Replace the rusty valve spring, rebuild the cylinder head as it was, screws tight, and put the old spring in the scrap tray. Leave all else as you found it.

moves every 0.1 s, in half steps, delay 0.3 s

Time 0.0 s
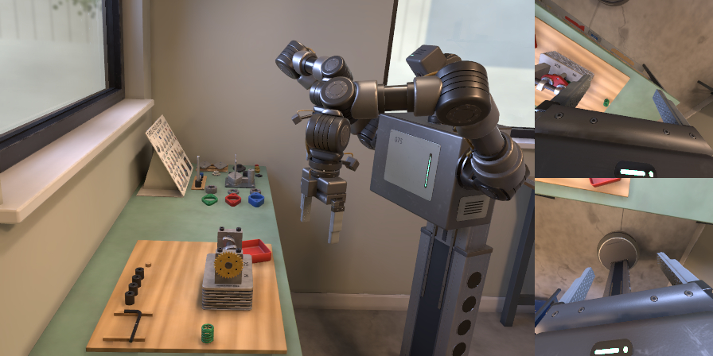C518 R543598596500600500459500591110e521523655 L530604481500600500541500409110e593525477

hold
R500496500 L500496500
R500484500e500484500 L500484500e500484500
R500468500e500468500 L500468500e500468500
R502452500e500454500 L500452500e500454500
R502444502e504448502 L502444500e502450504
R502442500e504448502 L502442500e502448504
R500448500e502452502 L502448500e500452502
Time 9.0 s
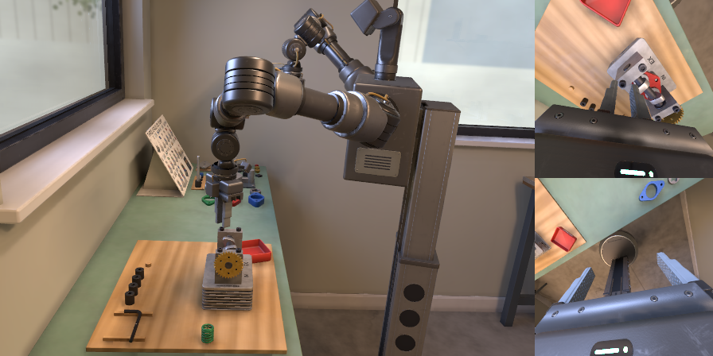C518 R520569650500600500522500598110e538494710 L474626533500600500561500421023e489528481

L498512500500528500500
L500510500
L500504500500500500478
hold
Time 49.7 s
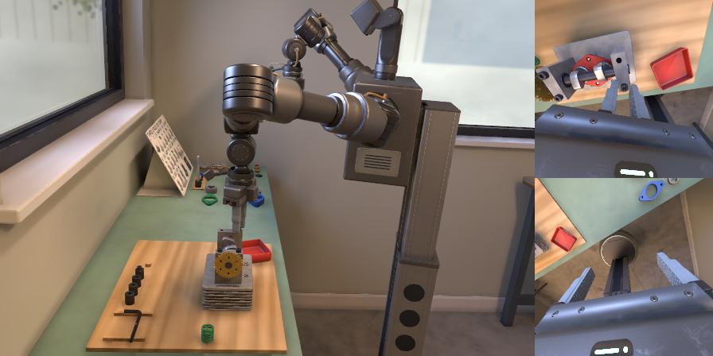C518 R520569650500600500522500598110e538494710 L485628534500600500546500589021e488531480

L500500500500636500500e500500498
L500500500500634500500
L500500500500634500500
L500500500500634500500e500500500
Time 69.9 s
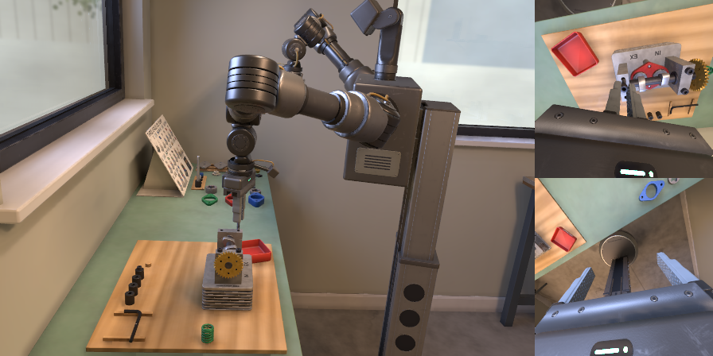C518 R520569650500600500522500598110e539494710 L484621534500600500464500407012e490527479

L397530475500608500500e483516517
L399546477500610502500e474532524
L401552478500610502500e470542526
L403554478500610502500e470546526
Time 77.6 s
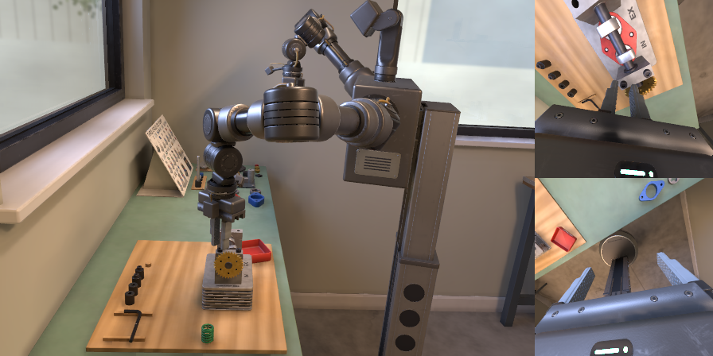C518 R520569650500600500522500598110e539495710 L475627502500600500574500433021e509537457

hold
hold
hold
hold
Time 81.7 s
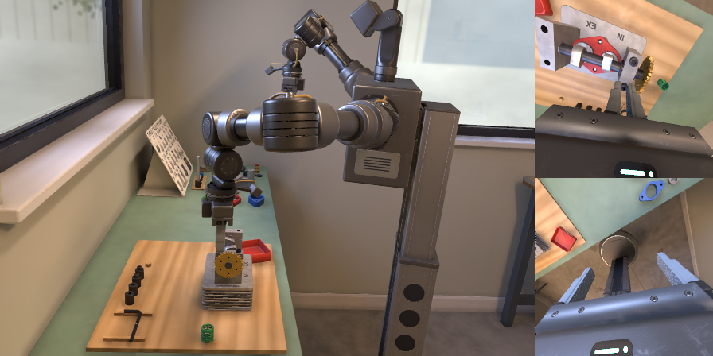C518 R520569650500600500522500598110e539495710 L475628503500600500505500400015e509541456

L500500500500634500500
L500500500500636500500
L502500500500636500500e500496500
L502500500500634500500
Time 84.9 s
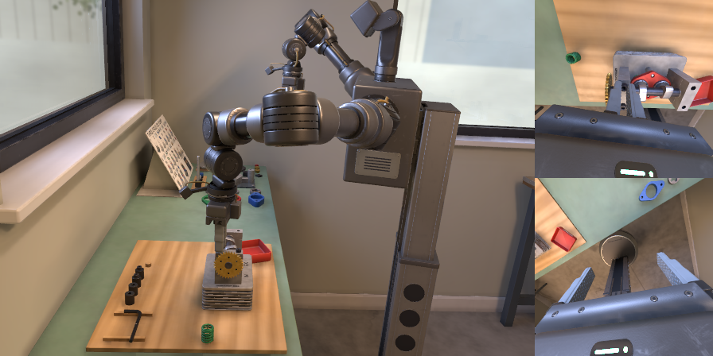C518 R520569650500600500522500598110e539495710 L475628503500600500503500600011e509539457

L500500500500364500500e502500496
L500500500500366500500
L500500500500366500500
L500500500500366500500
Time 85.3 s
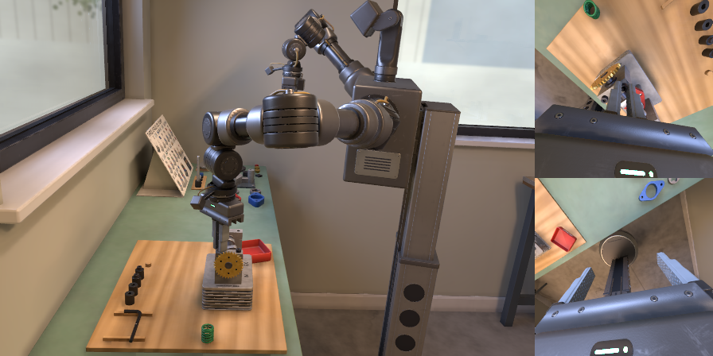C518 R520569650500600500522500598110e539495710 L475628503500600500424500564011e509540457

L500500500500366500500e502500496
L500500500500364500500
L500500500500364500500
L500500500500364500500e502502496
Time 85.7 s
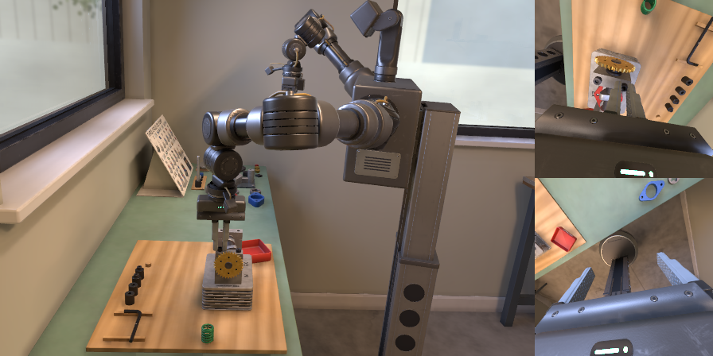C518 R520569650500600500522500598110e539495710 L475628503500600500402500481011e509541457

L500500500500366500500
L500500500500366500500
L500500500500374500500e502500496
L500500500500416500500
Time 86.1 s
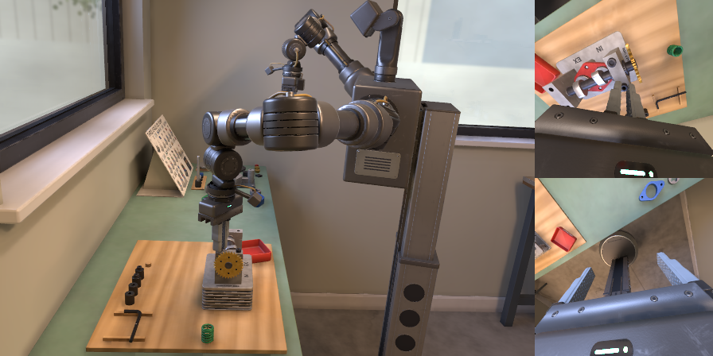C518 R520569650500600500522500598110e539495710 L475628503500600500454500411011e509541457

L502500500500462500500
L500500500500492500500
hold
hold
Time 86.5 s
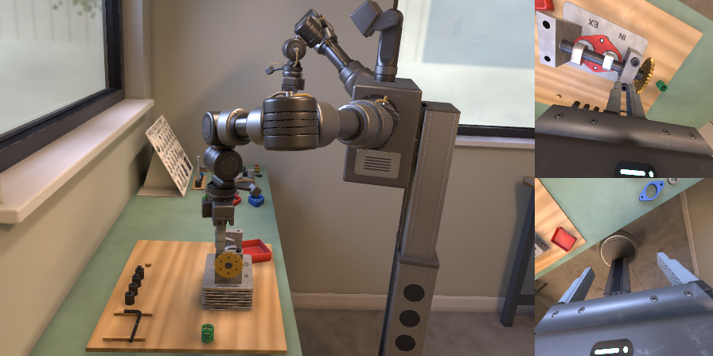C518 R520569650500600500522500598110e539495710 L475628503500600500522500403011e509541457

L500500500500550500510
L500500500500600500500
L502500500500632500500e502494498
L502500500500634500500
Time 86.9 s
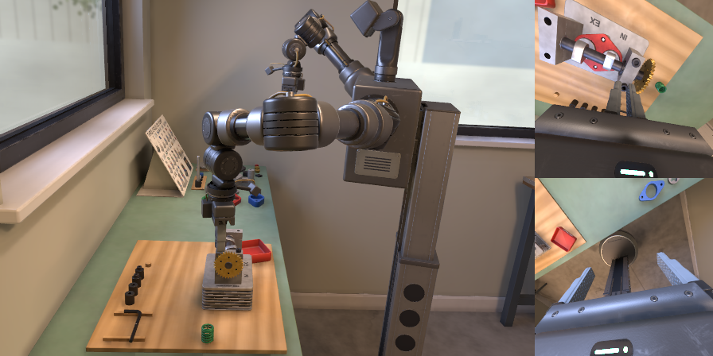C518 R520569650500600500522500598110e539495710 L475628503500600500522500403011e509541457

L500500500500634500500
L500500500500636500500
L500500500500634500500e500496500
L500500500500634500500
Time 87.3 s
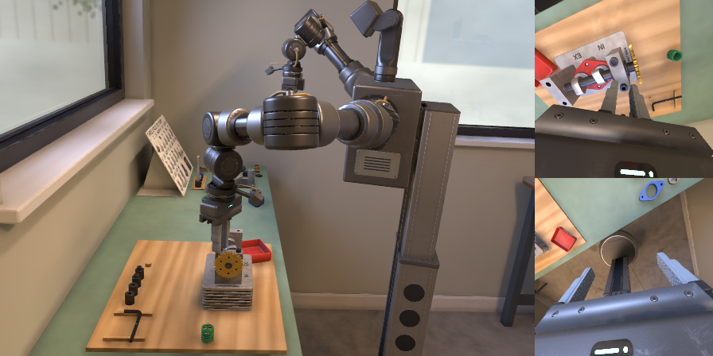C518 R520569650500600500522500598110e539495710 L475628503500600500442500418021e509540456

L500500500500634500500
L500500500500634500500e500496500
L500500500500634500500
L500500500500634502500
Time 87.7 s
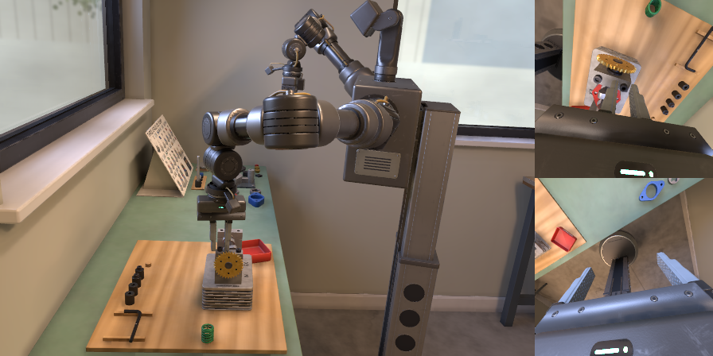C518 R520569650500600500522500598110e539495710 L475628502500600500400500495021e509540457

L500500500500634502500e500498502
L502500500500634500500
L500500500500636500500
L500500502500636500500e500492500
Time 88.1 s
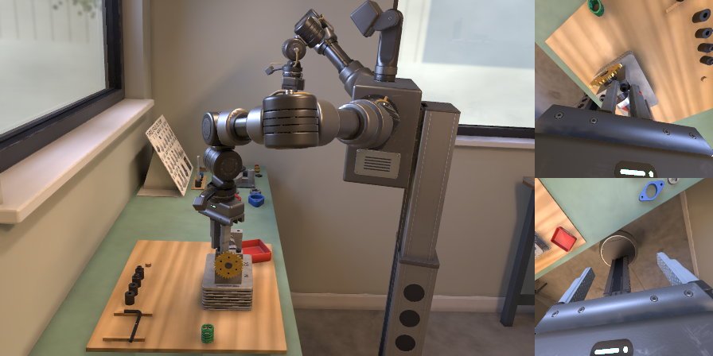C518 R520569650500600500522500598110e539495710 L475629502500600500433500575021e509540457

L500500500500634500500
L500500500500634500500
L502500500500634500500
L500500500500634500500e500496500
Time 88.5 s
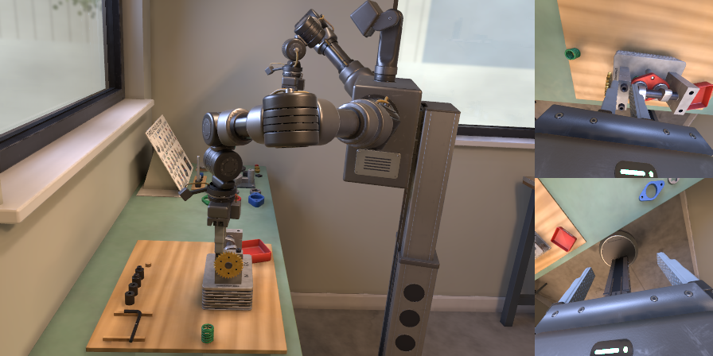C518 R520569650500600500522500598110e539495710 L475629503500600500517500598021e509539457

L500500500500634500500
L500500500500634500500
L500500500500636500500e500498500
L500500500500618500479
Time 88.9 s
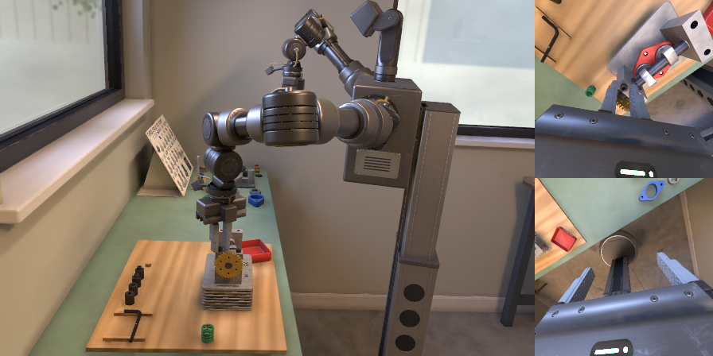C518 R520569650500600500522500598110e539495710 L475629502500600500587500549021e509539457

L500500500500536500500
L500500500500440500500e500498500
L500500500500380500500
L500500500500366500500
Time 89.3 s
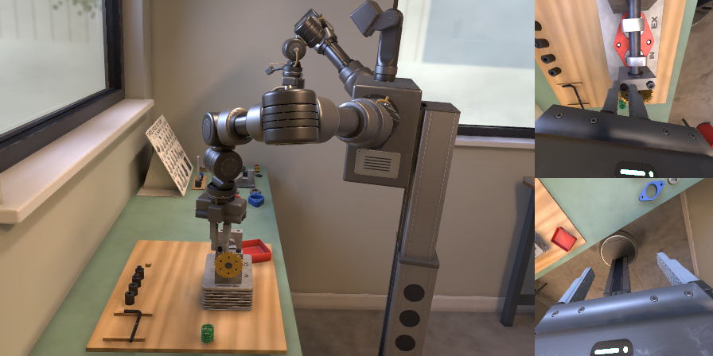C518 R520569650500600500522500598110e539495710 L475629502500600500595500469013e509538457

L500500500500366500500e500502500
L500500500500364500500
L500500500500364500500
L500500500500366500500e502500498
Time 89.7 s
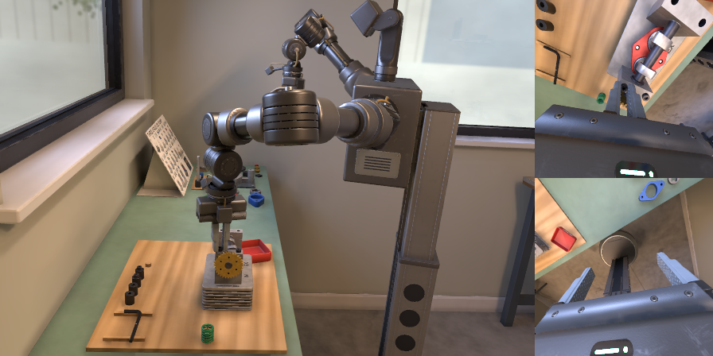C518 R520569650500600500522500598110e539495710 L475629502500600500591500541012e509539457

L500500500500366500500
L500500500500366500500
L500500500500366500500
L500500500500366500500e500500500
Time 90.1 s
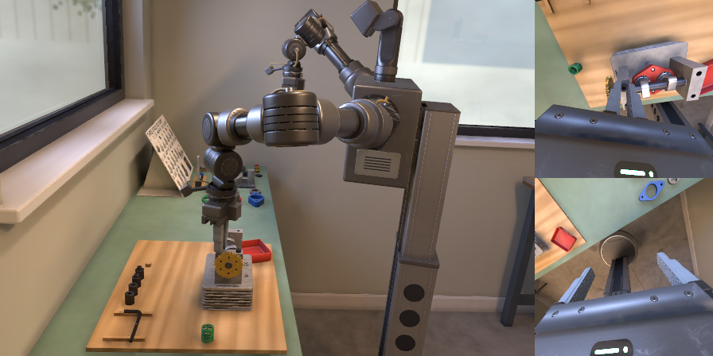C518 R520569650500600500522500598110e539495710 L475629503500600500524500597012e509539457

L500500500500366500500
L500500500500364500500
L500500498500366500500
L500500498500366500500e500502500
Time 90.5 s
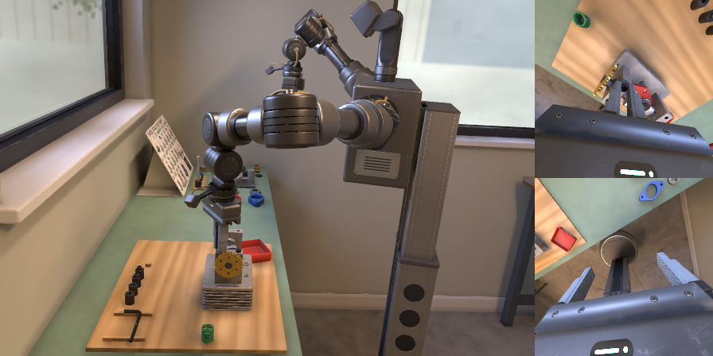C518 R520569650500600500522500598110e539495710 L475629503500600500440500580012e509540457

L500500498500366500500
L500500498500366500500
L500500498500366500500e500502500
L500500498500364500500
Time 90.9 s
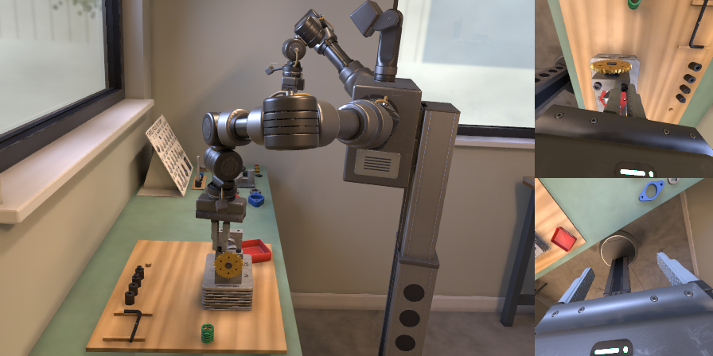C518 R520569650500600500522500598110e539495710 L475629503500600500400500503012e509541456

L502500498500366500500
L502500498500364500500e502500498
L502500500500364498500
L502500500500374498500
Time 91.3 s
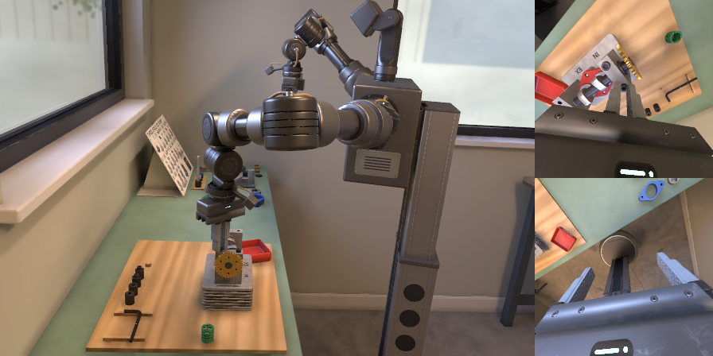C518 R520569650500600500522500598110e539495710 L475629503500600500435500424012e509541456

L502500500500414500500
hold
L502500500500492500500
hold
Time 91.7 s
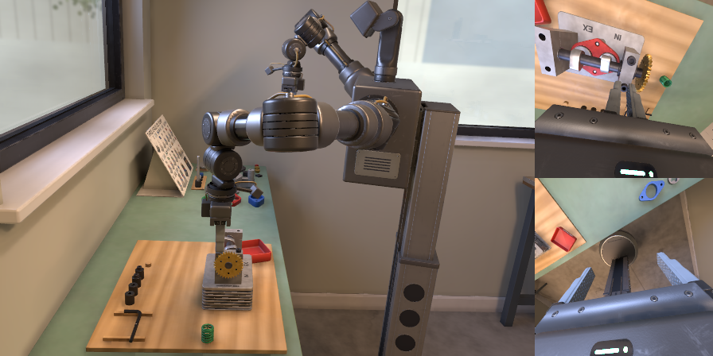C518 R520569650500600500522500598110e539495710 L475629503500600500515500401012e509541457

hold
L502500500500550500510e500496500
L502500500500600500500
L502500500500632500500e500492502
L500500500500634500500
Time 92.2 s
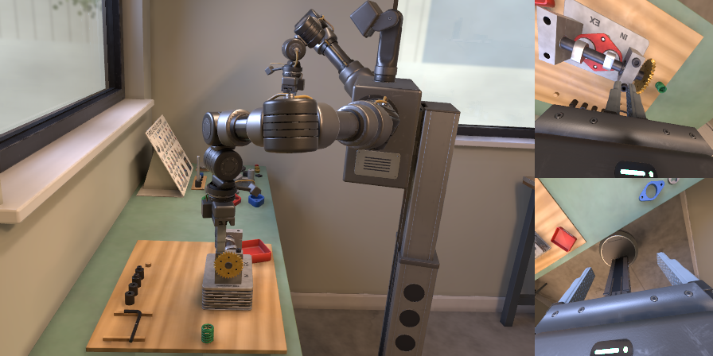C518 R520569650500600500522500598110e539495710 L475629502500600500524500403012e509542456

L498500500500634500500
L500500500500634500500
L500500500500636500500e498492504
L500500500500636500500
